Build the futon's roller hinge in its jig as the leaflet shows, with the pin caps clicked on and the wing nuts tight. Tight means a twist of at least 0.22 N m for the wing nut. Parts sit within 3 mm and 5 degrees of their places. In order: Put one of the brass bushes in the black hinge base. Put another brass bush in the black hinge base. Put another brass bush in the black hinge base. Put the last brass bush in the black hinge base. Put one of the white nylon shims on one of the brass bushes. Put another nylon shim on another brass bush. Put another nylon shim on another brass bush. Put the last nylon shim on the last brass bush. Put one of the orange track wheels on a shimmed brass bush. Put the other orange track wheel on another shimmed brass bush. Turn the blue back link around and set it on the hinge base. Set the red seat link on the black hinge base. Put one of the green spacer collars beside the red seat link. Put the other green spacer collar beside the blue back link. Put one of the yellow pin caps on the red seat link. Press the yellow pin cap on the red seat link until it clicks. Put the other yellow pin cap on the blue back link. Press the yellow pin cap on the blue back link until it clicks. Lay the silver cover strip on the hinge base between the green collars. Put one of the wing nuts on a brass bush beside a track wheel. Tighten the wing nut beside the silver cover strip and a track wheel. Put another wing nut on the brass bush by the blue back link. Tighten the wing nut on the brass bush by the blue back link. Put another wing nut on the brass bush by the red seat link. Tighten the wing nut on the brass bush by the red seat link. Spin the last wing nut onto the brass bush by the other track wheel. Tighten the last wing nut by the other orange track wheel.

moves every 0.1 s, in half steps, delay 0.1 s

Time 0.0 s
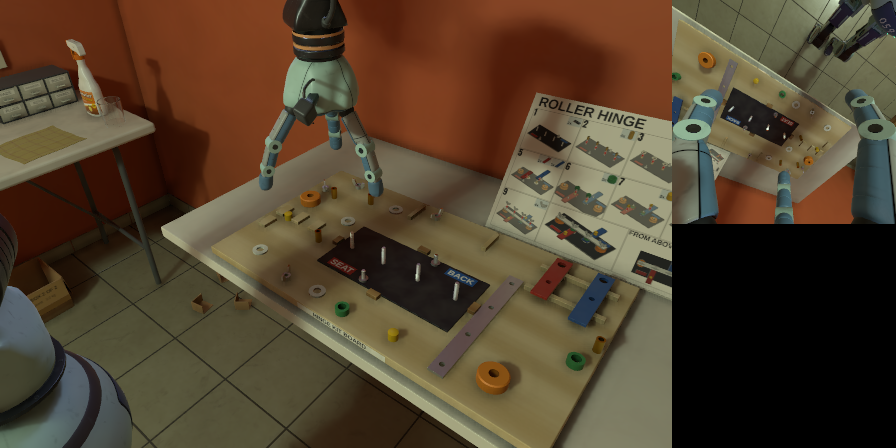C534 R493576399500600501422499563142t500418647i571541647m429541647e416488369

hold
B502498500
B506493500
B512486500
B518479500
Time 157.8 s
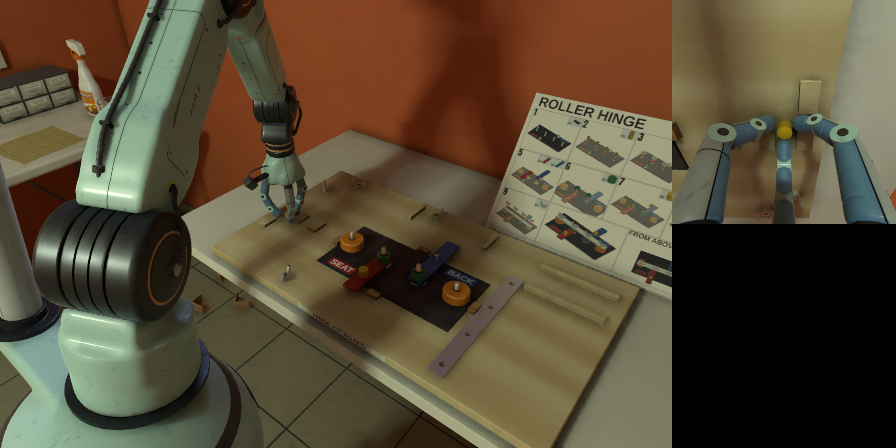C534 R466648483500600500468500595027t500479647i518511646m481511647e458520427

Rt500505500i496498500m505497500
hold
Rt500505500i496498500
Rt500505500i496497500m505497500
Rt500505500i496497500m505497500
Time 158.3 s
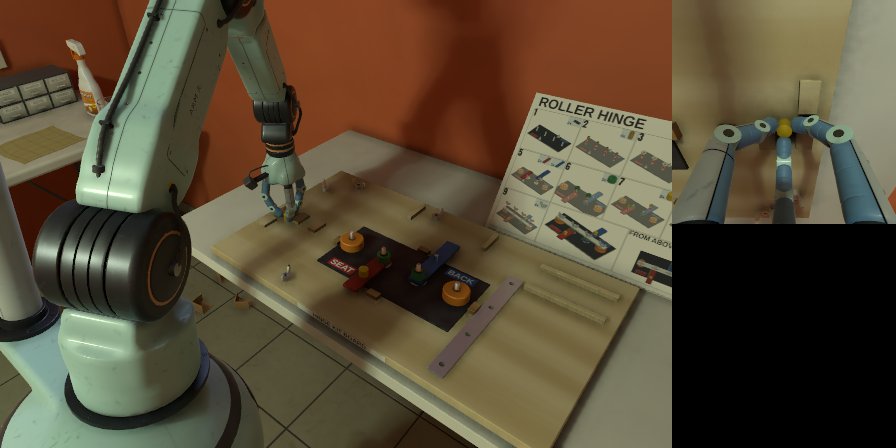C534 R466648483500600500468500595017t500484647i515509647m486508647e458520427

Rt500501500i498499500m503498500
Rt500504498i495497497m506497497
Rt500508495i490494494m511494493
Rt500512494i486492492m514492491
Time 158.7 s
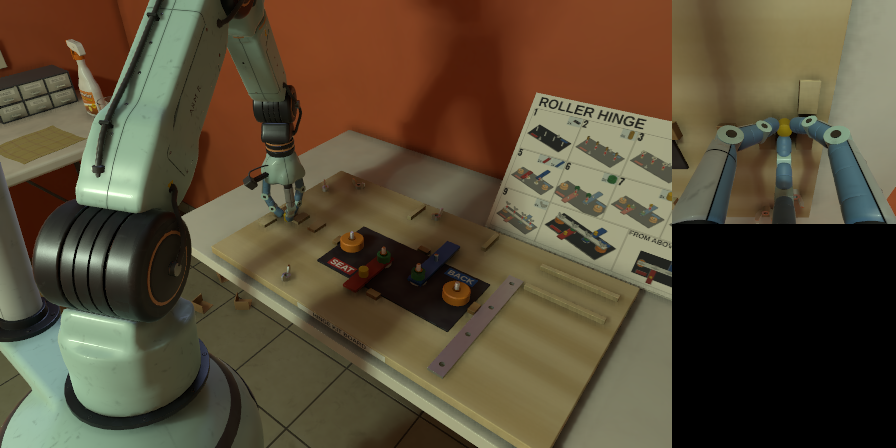C534 R466648483500600500468500595014t500485647i514508647m487507647e458520427

hold
Rt500510495
hold
Rm512492493
R500498500
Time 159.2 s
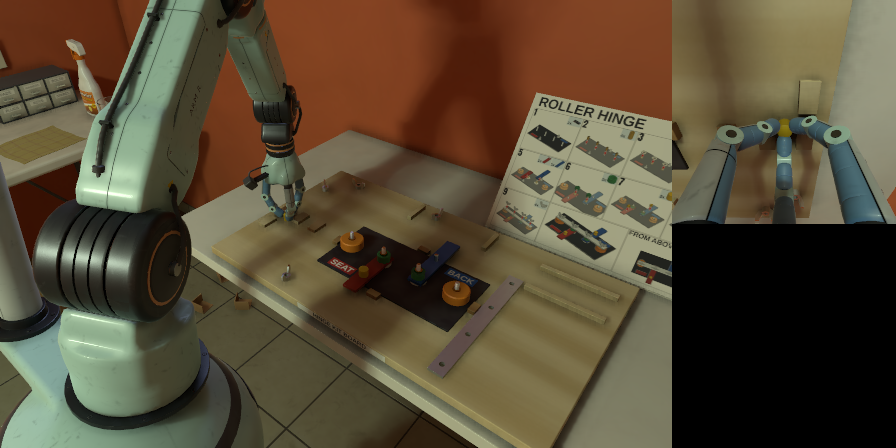C534 R466648483500600500468500595012t500486646i513508646m489507646e458520427

R502482498
R509464496
R533454480
R560450466
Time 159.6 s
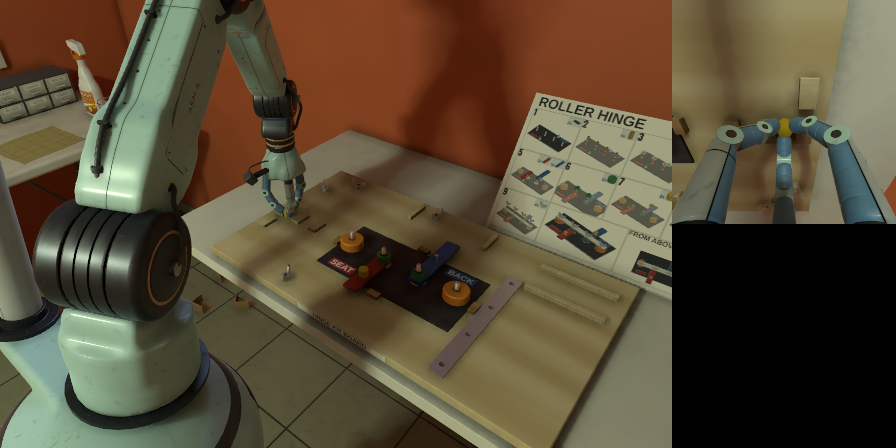C534 R467643482500600500468500595013t500486646i513508646m488507646e459516423

R581460454
R591476447
R595490448
R595496446
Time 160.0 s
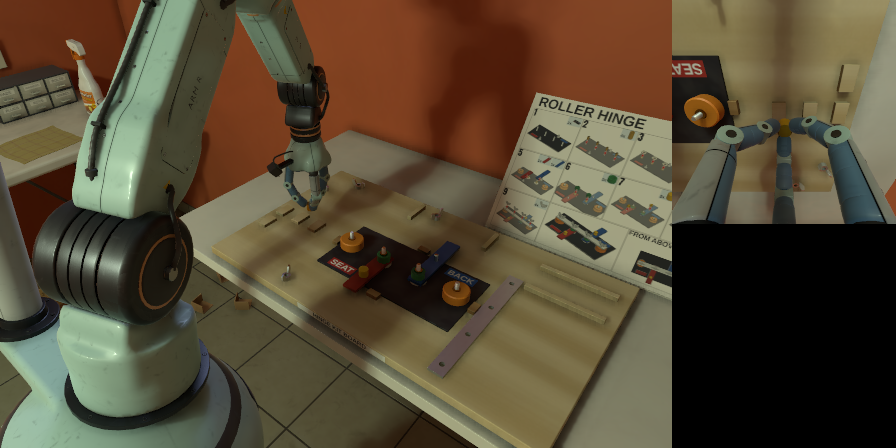C534 R485636472500600500468500595013t500486646i513508646m488507646e467510414

R597498445
R597500445
R597500445
R593500446
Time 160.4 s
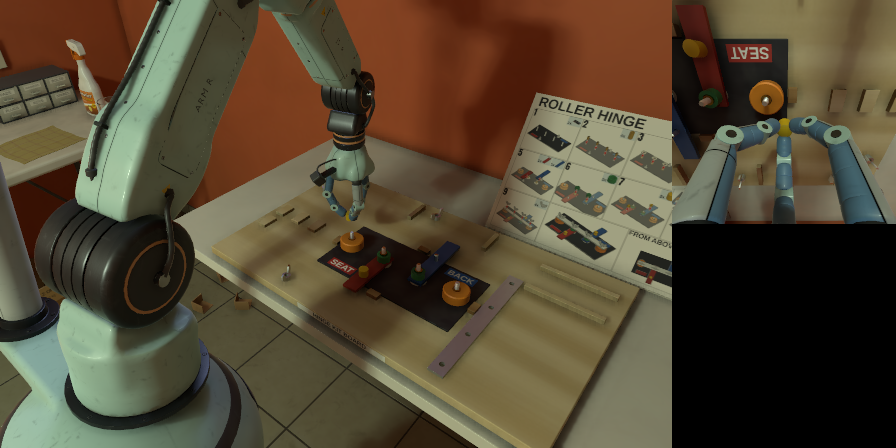C534 R506636460499600500468499595013t500486646i513508646m488507646e476510408

R595500446
R595502446
R593504448
R590508451
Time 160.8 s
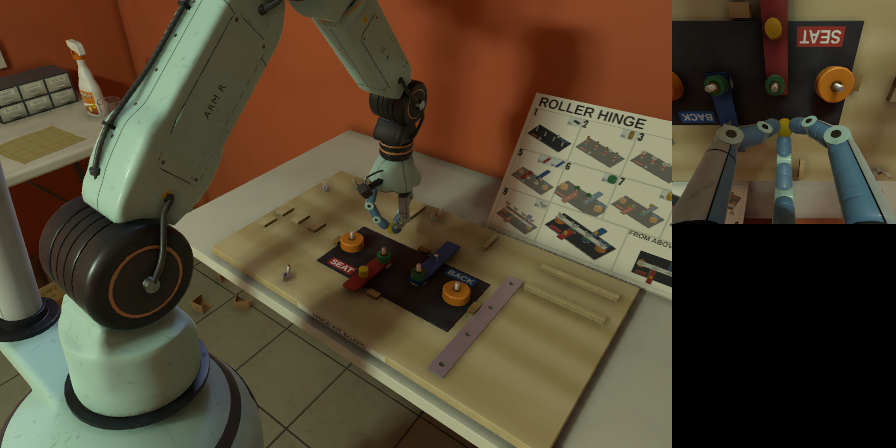C534 R524636450499600500468499595013t500486646i513508646m488507646e483511405

R574512458
R556516467
R532518482
R514520493
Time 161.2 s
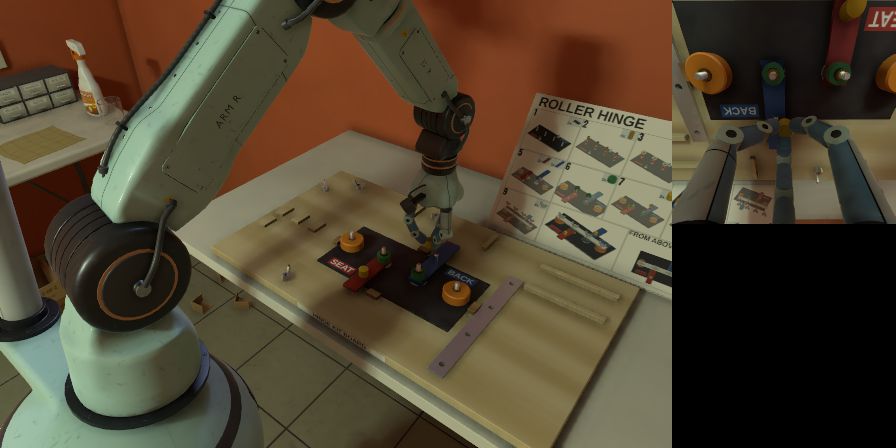C534 R540638441499600500468500595013t500486646i513508646m488507646e492515401

R504514499
hold
hold
Ri486492492m512493493
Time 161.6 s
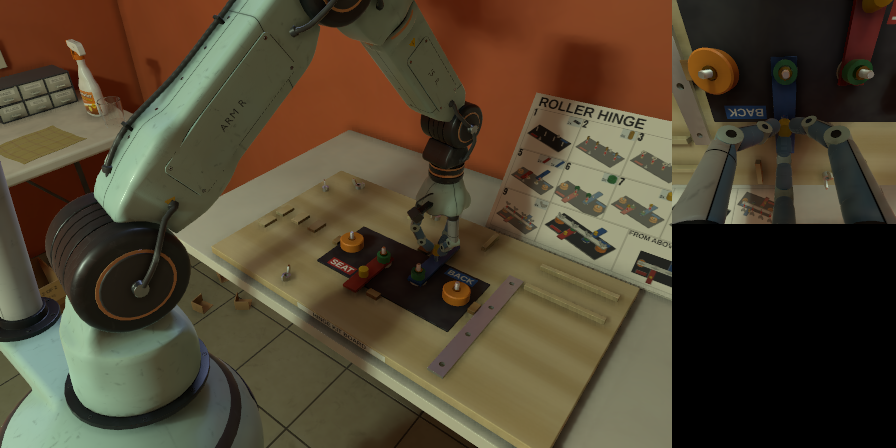C534 R542641440500600500468500595013t500486646i513508646m488507646e494517402

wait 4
R498502502
R498504502
R500506500
R500506500
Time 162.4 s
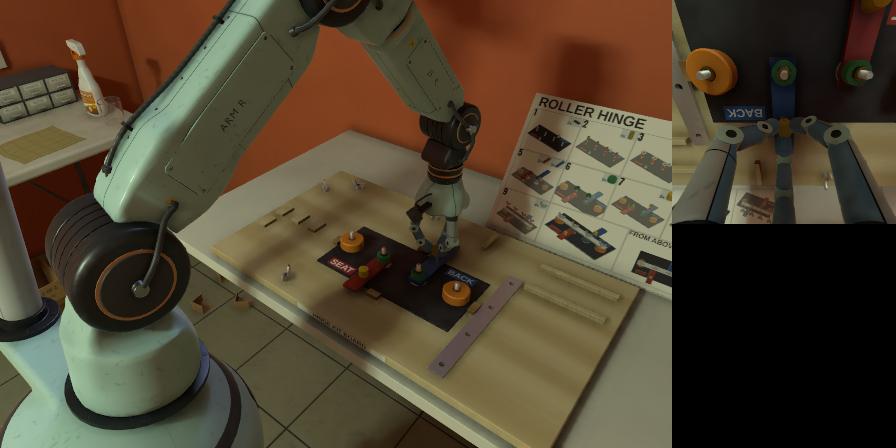C534 R542641440500600500468500595013t500486646i513508646m488507646e494517402

R500508500
R500508500
R500508500
R500508500
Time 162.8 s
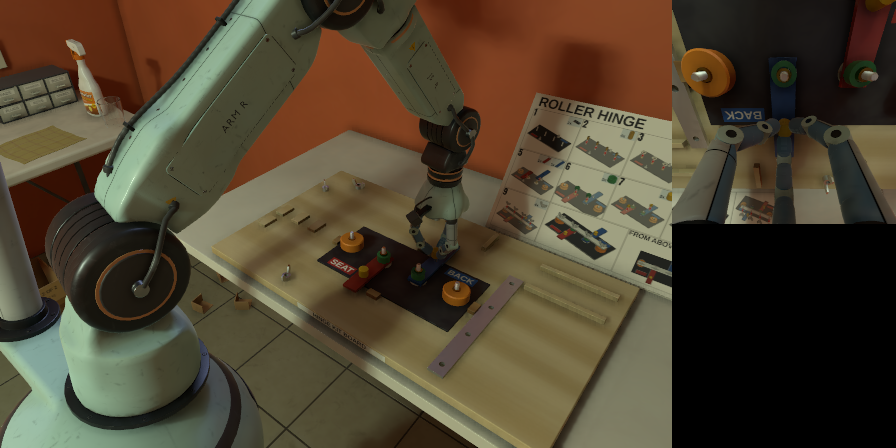C534 R542643440500600500468500595013t500486646i513508646m488507646e494518402

R500508500
R500506500
hold
hold
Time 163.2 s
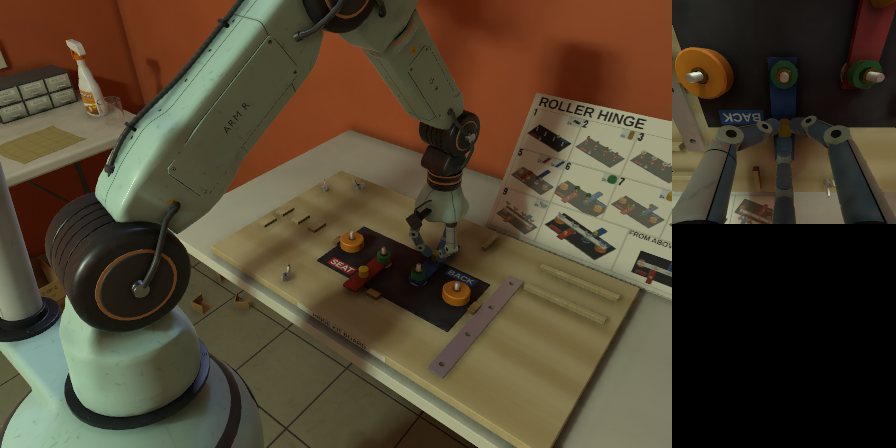C534 R542644440500600500468500595012t500486646i513508646m488507646e495519403

Rt500505498i493496496m506496497
R500500500t500499500i500499500m501500500
Rt500498500i502501500m498501500
Rt500496500i504502500m497502500
Rt500496500m496502500
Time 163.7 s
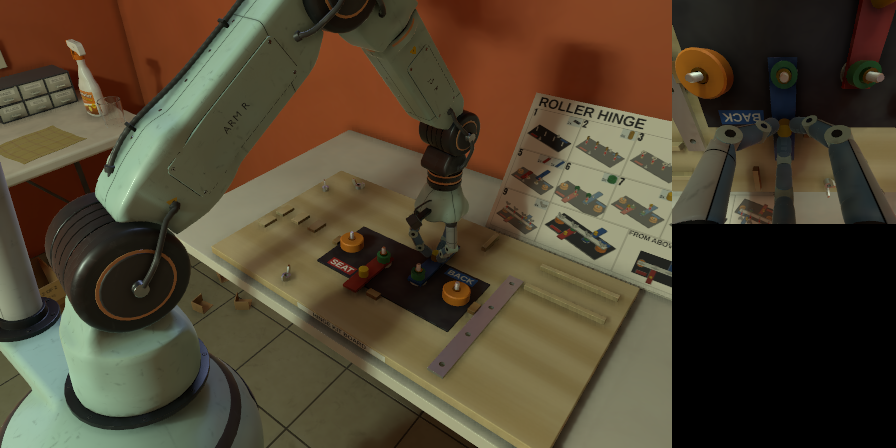C534 R542644440500600500468500595016t500484647i515508647m487508647e495519403

Ri503502500m497502500
Rt500498500i501501500m497502500
Rt500499500
Rt500499500
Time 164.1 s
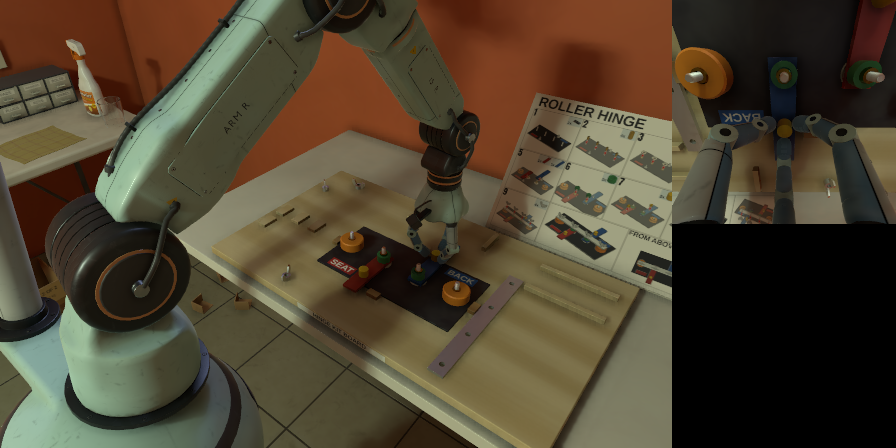C534 R542644440500600500468500595024t500480647i518510646m483510647e495519403

R500498500
R500494500
R500488500
R498486500
R498486500
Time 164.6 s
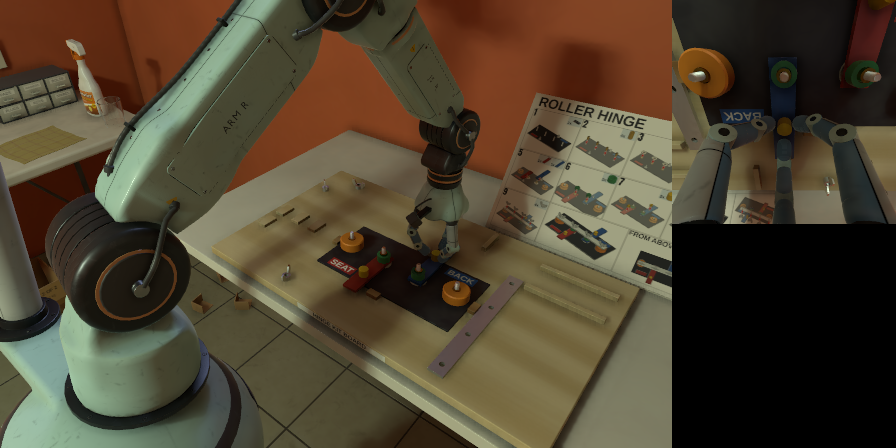C534 R542643440500600500468500595025t500480647i518510646m482510647e494518402

R500490502
hold
R500500500
hold
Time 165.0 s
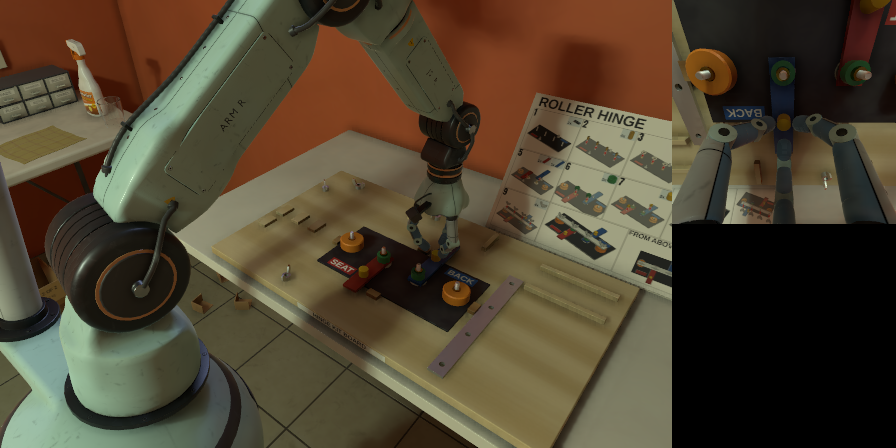C534 R542641440500600500468500595025t500480647i518510646m482510647e494517402

hold
Rt500505500i496498500m504497500
hold
Rt500505500i496498500m505497500
Rt500505500i496498500m505497500
Rt500505500i496498500m505497500
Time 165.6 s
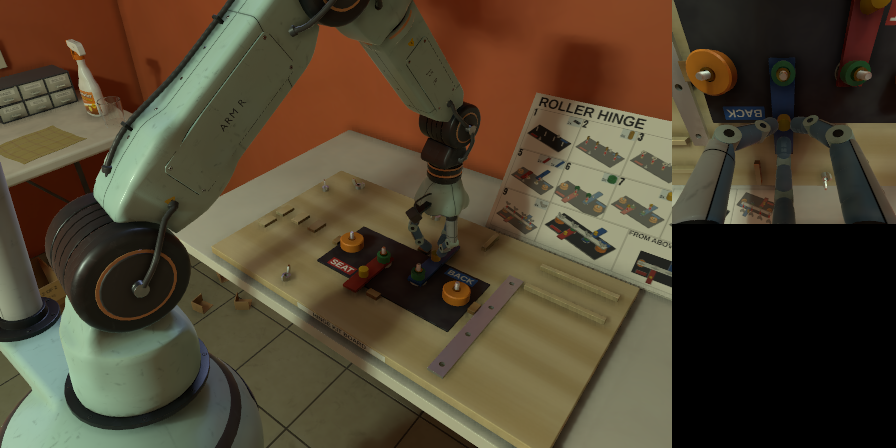C534 R542641440500600500468500595015t500485647i514508646m486508647e494517402

Rt500505500i496498500m505497500
Rt500505500i496498500m505497500
Rt500505500i496497500m505497500
Rt500505500i496497500m505497500
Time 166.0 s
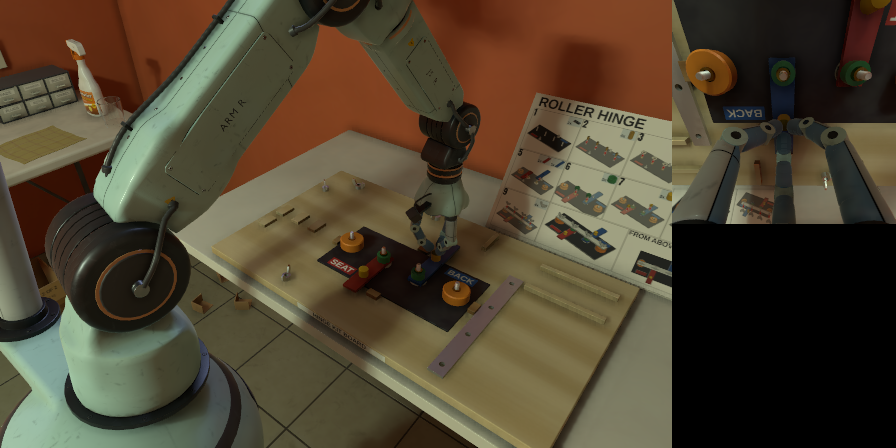C534 R542641440500600500468500595005t500490647i510506647m491505647e494517402

Rt500505500i496497500m504498499
Ri495497500
Rt500505497i495497497m507496496
Rt500506497i494497497
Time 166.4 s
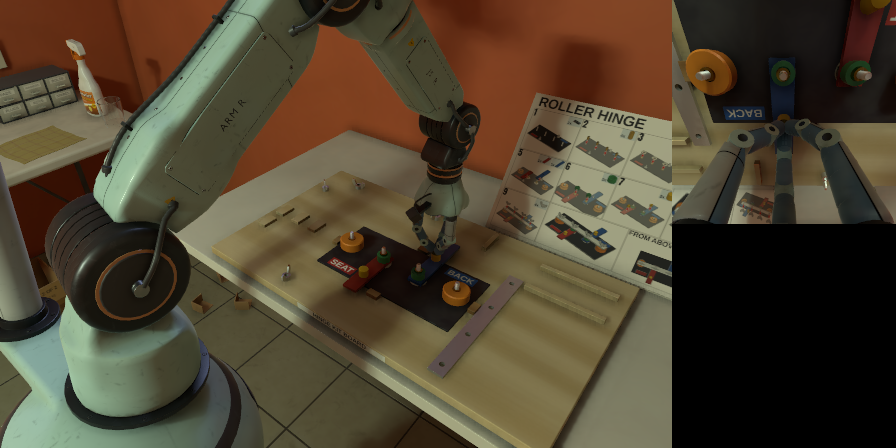C534 R542641440500600500468500595000t500493648i507504648m493504648e494517402

Ri495497497m506496497
R500502500i494497497m507495496
R500506500
R500510500
R500514500t500506497m508494496
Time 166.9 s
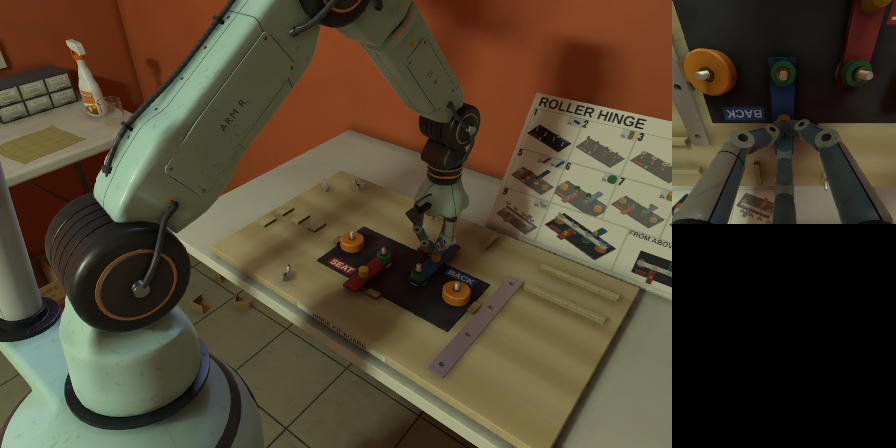C534 R542641440500600500468500595000t500494648i507504647m494504648e494517402

R500518500t500508496i491495495m511493494
R500522500
R500524500
hold
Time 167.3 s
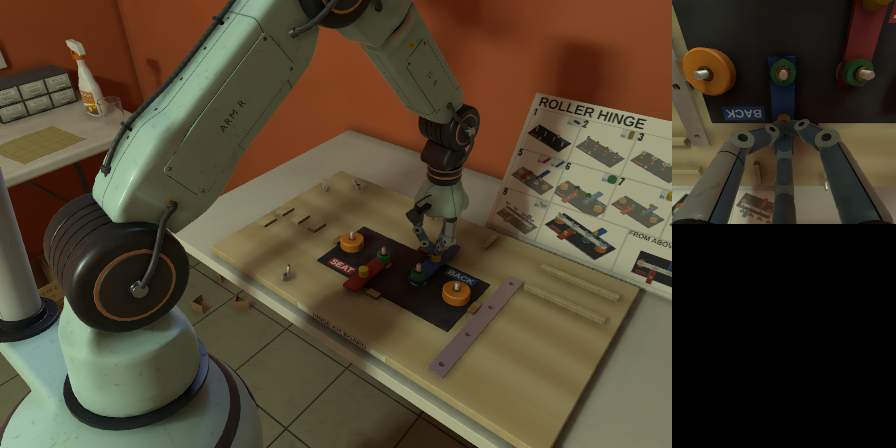C534 R542642440500600500468500595000t500494648i507504647m494504648e494518402

hold
R498508500t500505497i494496496m508495495
R498496498t500492499i505503498m495502498
R501484494t500482500i518510500m482510499
R505472485500498500500t500475500i521513500m480511499
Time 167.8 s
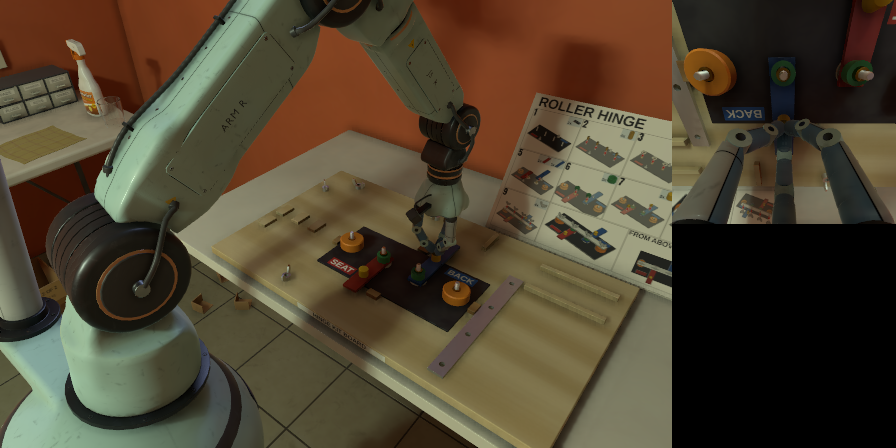C534 R542641440500600500468500595002t500491647i508505646m493504647e494517402

R512474462500490500500t500479500i518511501m480511501
R523480439500482500500i510506500
R528488422500476500500m494503500
R530494414500472500500
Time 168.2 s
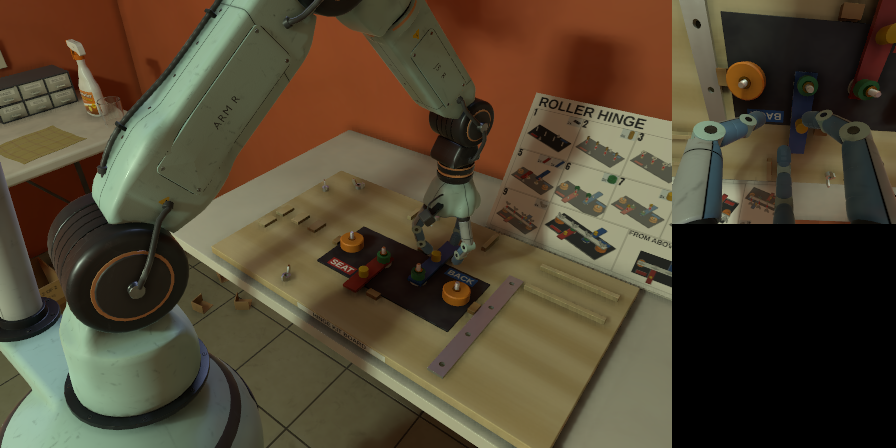C534 R545636431500600500459500591049t500467647i528516647m472516647e493513397

R531500410500468500500
R530506414498468500500
R528516422498470500500
R524524432498470500500
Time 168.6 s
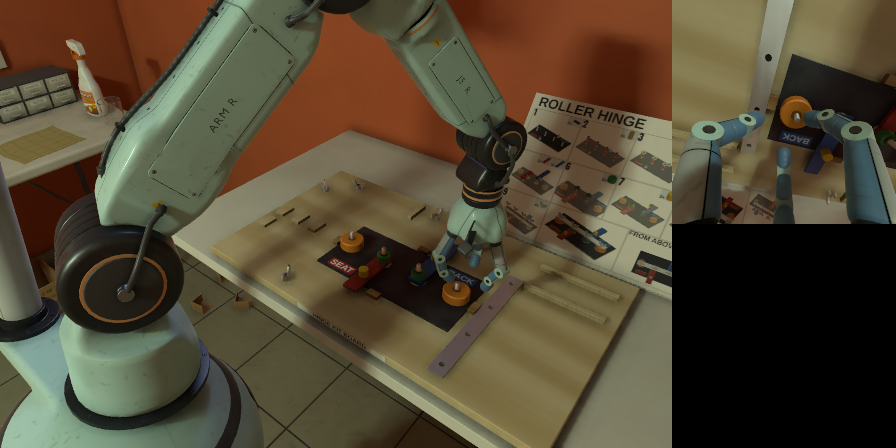C534 R552637412500600500439500579051t500466647i529517647m471517647e496511389

R518530455500474500500
R510534473500478500500
R505530487498486500500
R501522496
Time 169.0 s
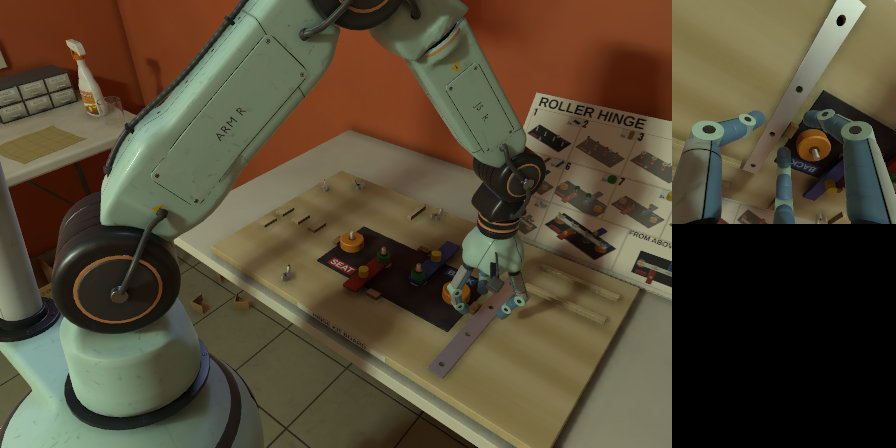C534 R555643403500600501426499567051t500466647i529517647m471517647e501514385

R500510500
hold
R500500500
hold
Rt500509500i510506500m490506500
hold
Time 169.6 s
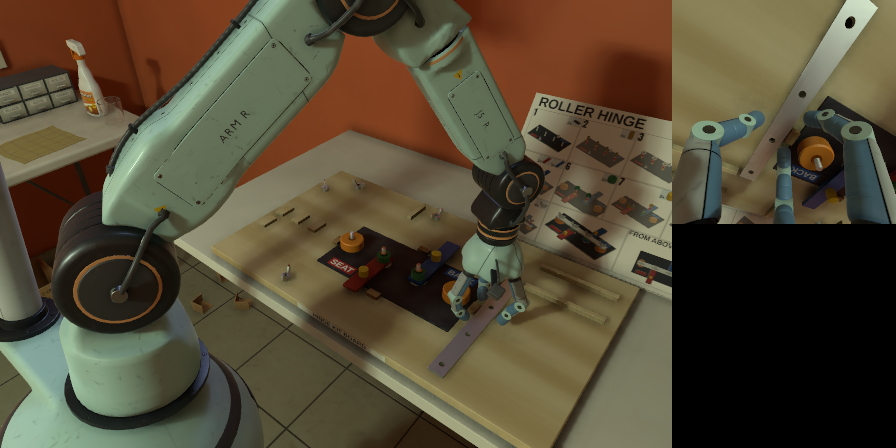C534 R555645403500600500425500566051t500466647i529517647m471517647e503516385

Ri509505500
hold
hold
hold
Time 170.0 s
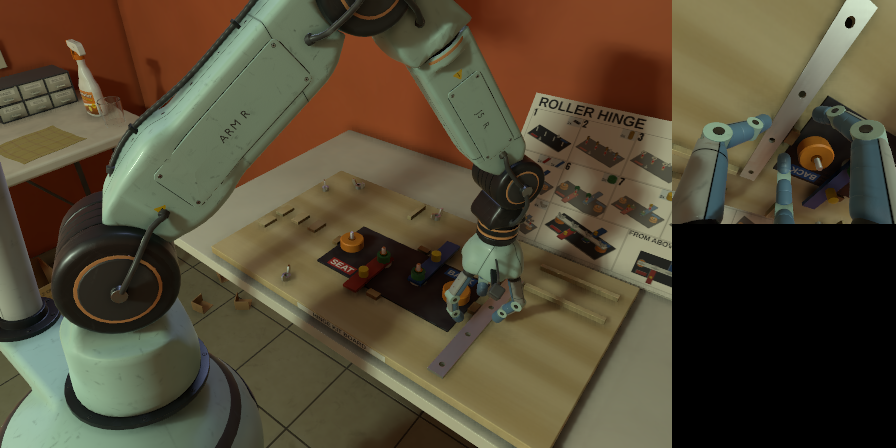C534 R555645403500600500425500566060t500475647i539523647m461522647e503516385

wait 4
R500506500
R500510500
R500512500
R500512500
R500510500
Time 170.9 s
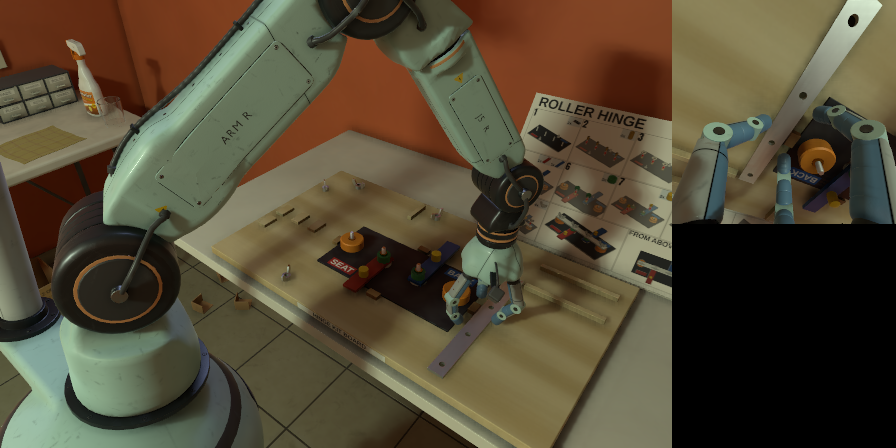C534 R555647403500600500425500566060t500475647i539523647m461522647e504517386

R500508500
hold
hold
hold
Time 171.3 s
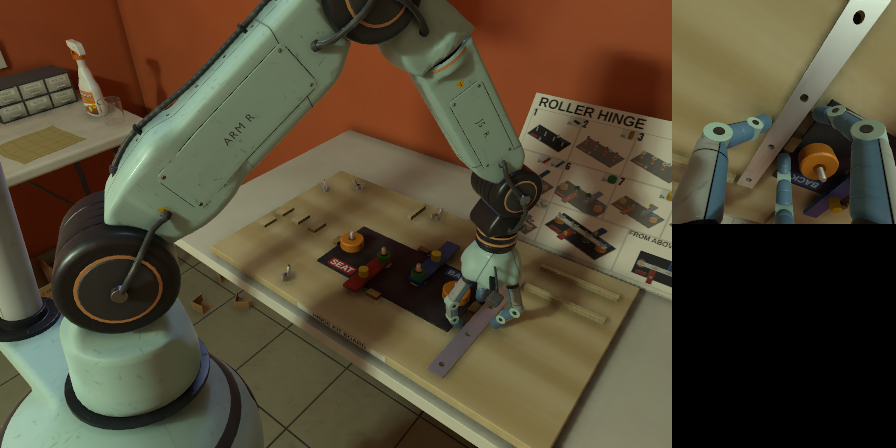C534 R555649403500600500425500566060t500475647i539523647m461522647e504518386

R500500500
R502504500
R502508500
R500510500
R498508500
R500500500
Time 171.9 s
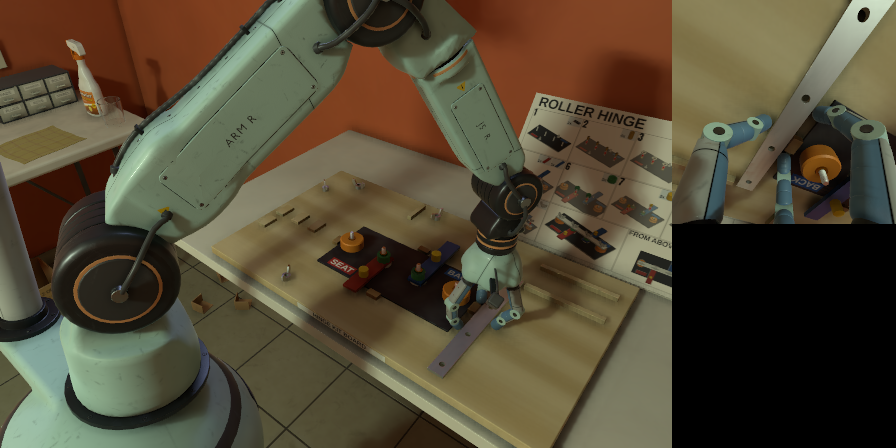C534 R556650403500600500425500566060t500475647i539523647m461522646e505518386

hold
R500500500
hold
hold
hold
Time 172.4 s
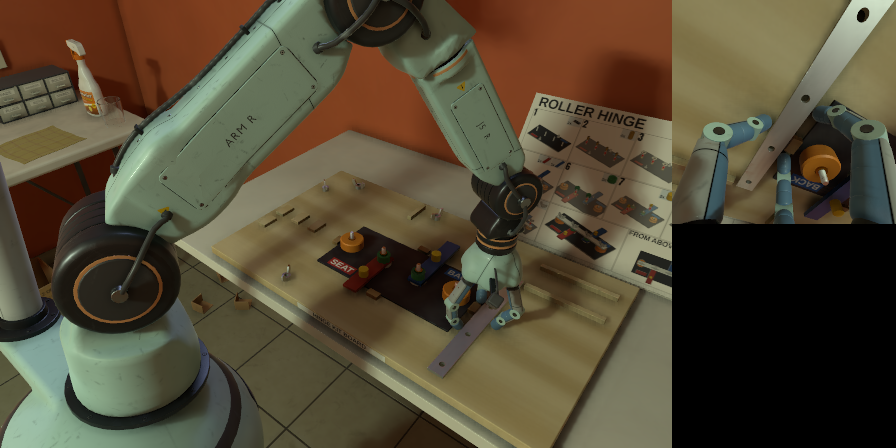C534 R556650403500600500425500566061t500475647i539523647m461522647e505518386

R500498500
R500496500
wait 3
Rt500508501
hold
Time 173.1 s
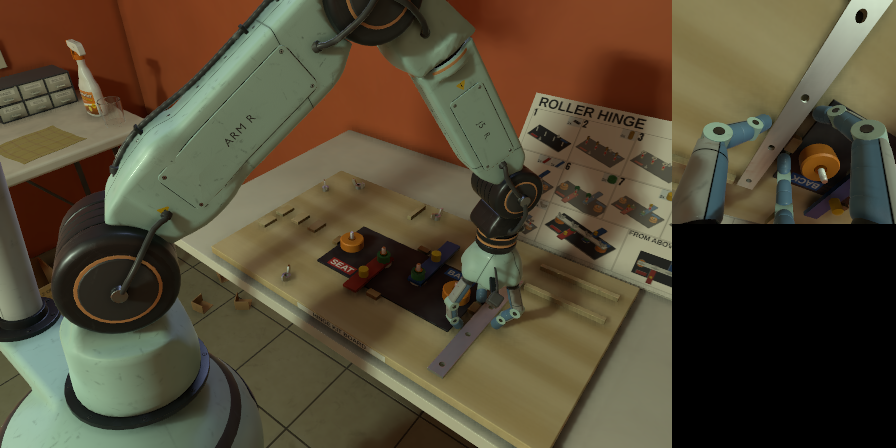C534 R556649403500600500425500566061t500475647i539523647m461522647e505518386

Rt500509500
Rt500511498
Rt500512497
Rt500511497
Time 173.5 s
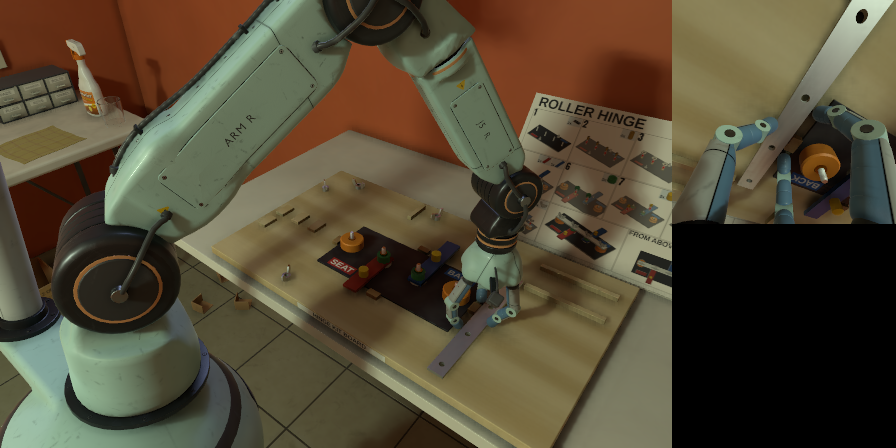C534 R556649403500600500425500566054t500485647i539523647m461522647e505518386

Rt500511498
R498502502t500511497
Rt500512496
hold
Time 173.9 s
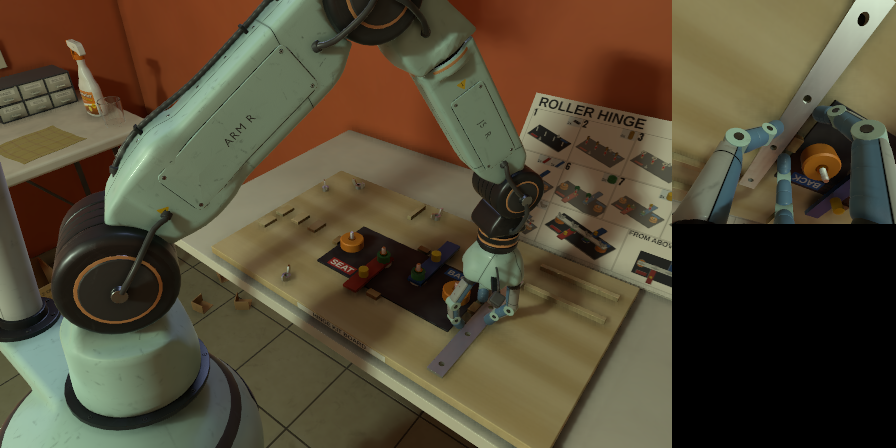C534 R556649402501600500425501566050t500491648i539523647m461522647e505518386

hold
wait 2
R493486505
R491466506502508502500
R482444517502530500500
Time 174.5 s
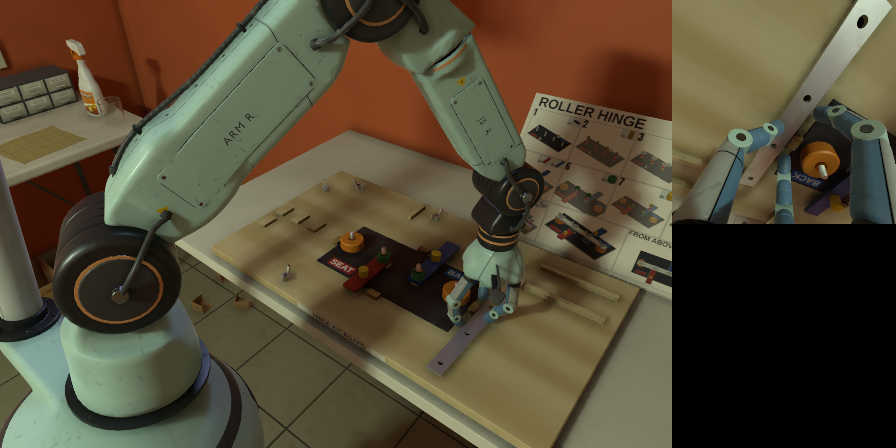C534 R556647402500600500426501567050t500491648i539523647m461522647e504517386

R469432530500554500500
R451442547500574500500
R438458563502588500500
R428478573502592500500
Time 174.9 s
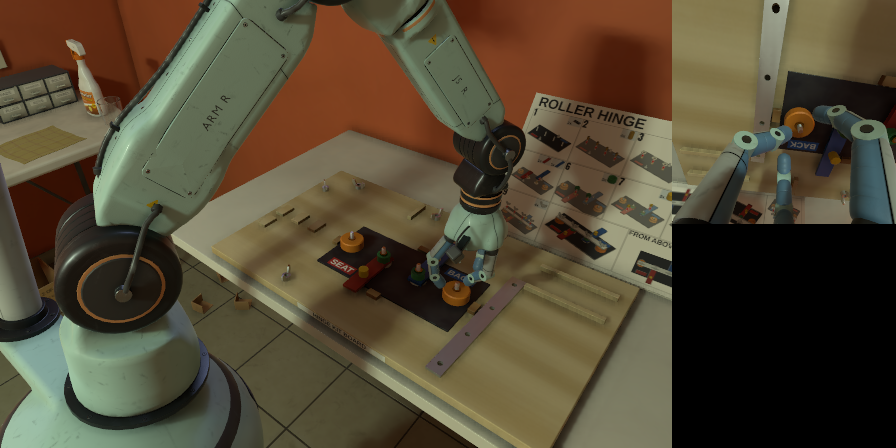C534 R548634410501600500461500592046t500502643i539523647m461522647e495509386

R425492574500594502500
R428500571502594502500
R436504564502590500500
R446510554502582500500
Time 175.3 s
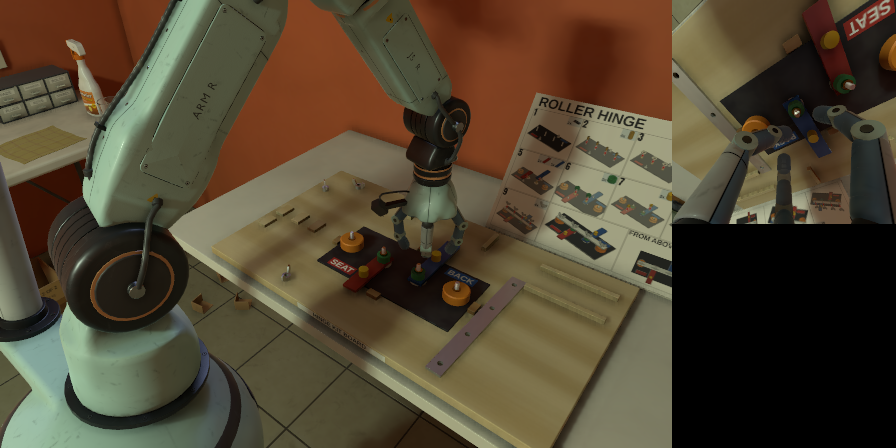C534 R532633426501600500529500596046t500502643i539523647m461522647e486505392

R459514542502568500500
R474518525502542502500
R490518510500516502500
R500512502
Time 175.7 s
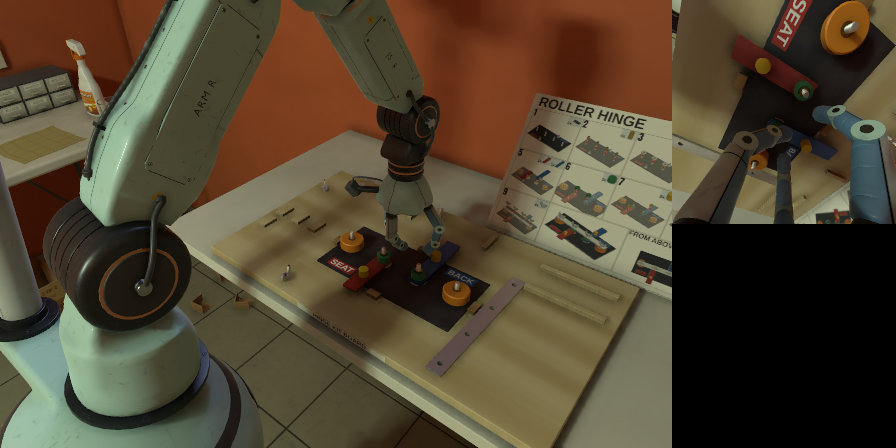C534 R524636433500600500565500576046t500502643i539523647m461522647e483505397

hold
hold
hold
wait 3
R508494491t500475504i490494500m510494500
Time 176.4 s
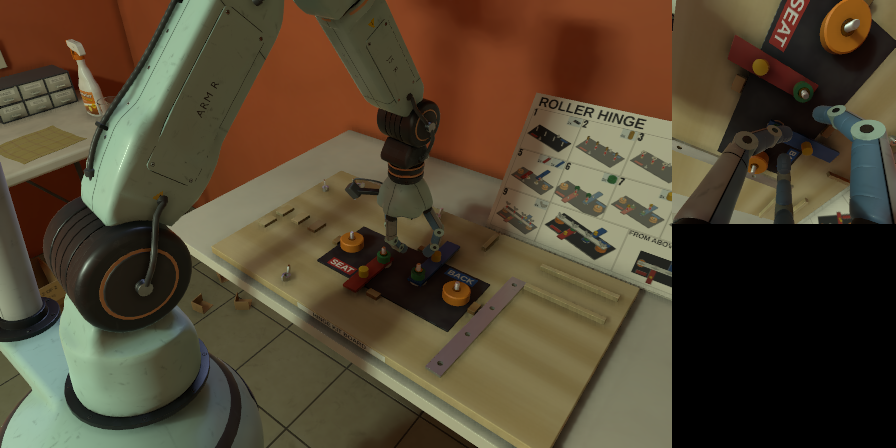C534 R524637433500600500566500575046t500502643i539523647m461522647e483506397

R521488480500492500500t500466504
R536486463500470500500
R552490447500448500500t500483500m504498500
R562494437500428500500t500494499
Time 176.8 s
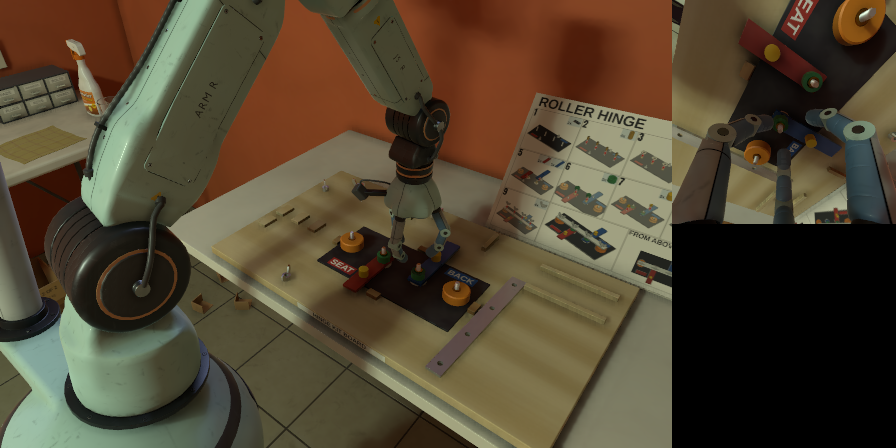C534 R529635429500600500558500582049t500473647i531518647m469518647e485506395

R567498432500414500500t500498499
R569502433500410500500t500499500
R569510433498408500500
R562520437498408500500
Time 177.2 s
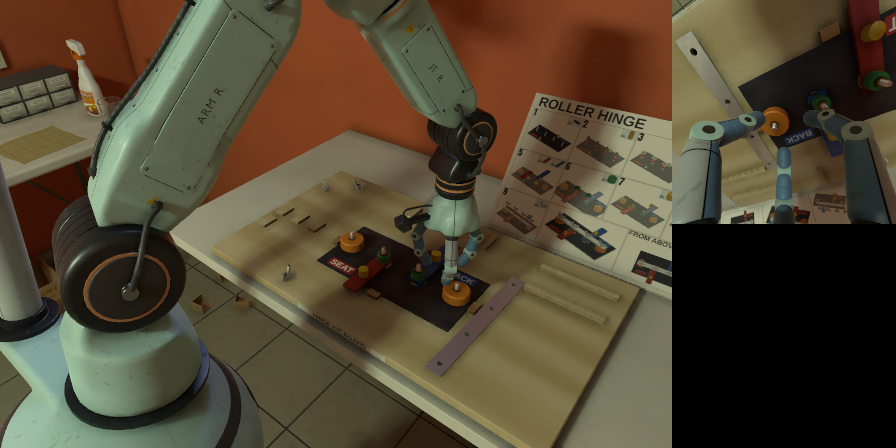C534 R543634415500600501502499600051t500467646i529517647m471517647e491507388

R554530448500410498500
R538538463500418498500
R521540478498434498500
R508534491498460500500
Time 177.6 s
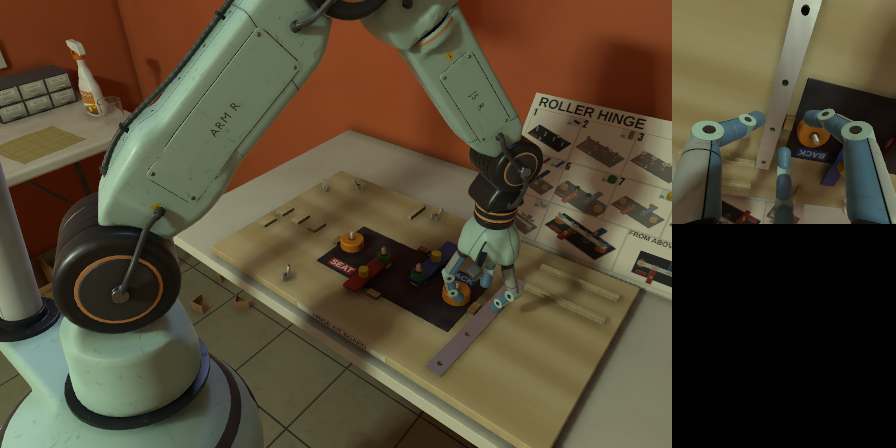C534 R555640404500600501441499581051t500467647i529517647m471517647e500512385

R502524498500484500500
R500512500500496500500
hold
hold
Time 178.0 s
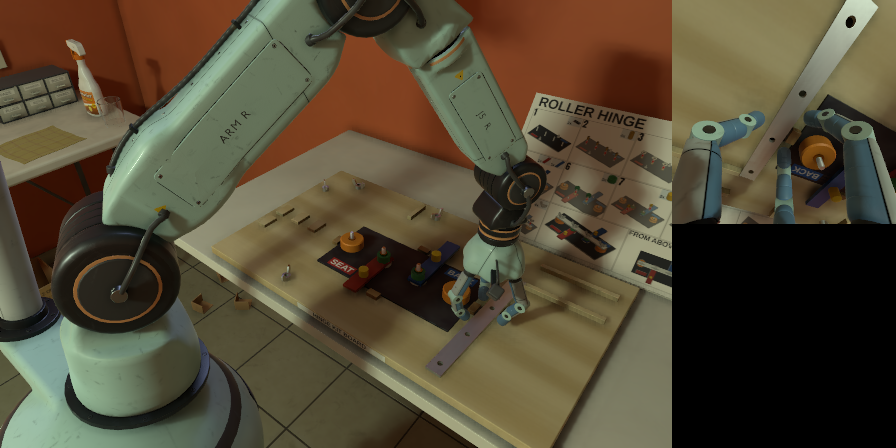C534 R556645402500600500427499569051t500467647i529517647m471517647e503516385

Rt500509500i508505500m491505500
hold
Ri508505500
Ri505503500m495503500
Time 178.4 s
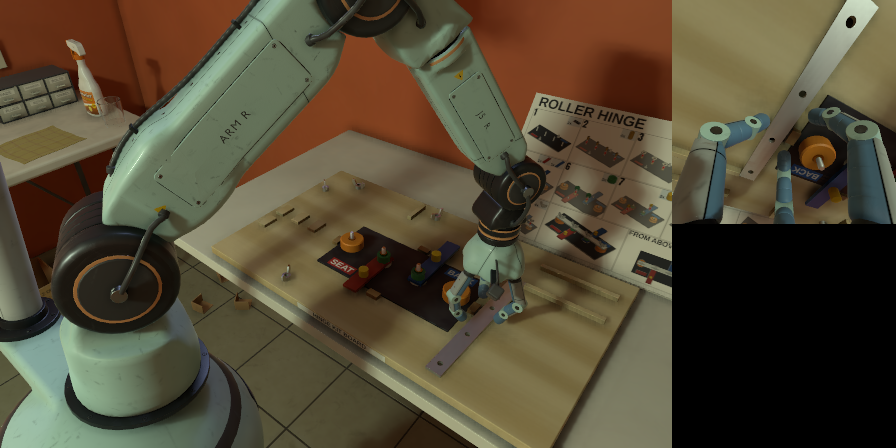C534 R556645403500600500427500569056t500474647i535521647m464521647e503516385

hold
hold
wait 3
R500504500
R500510500
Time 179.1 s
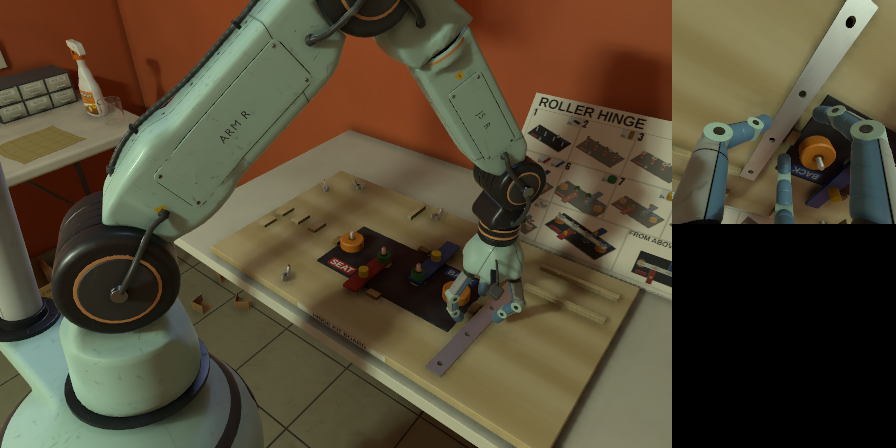C534 R556646403500600500427500569060t500476647i539523647m461523647e503516385

R500514500
R500512500
R500510500
R500506500
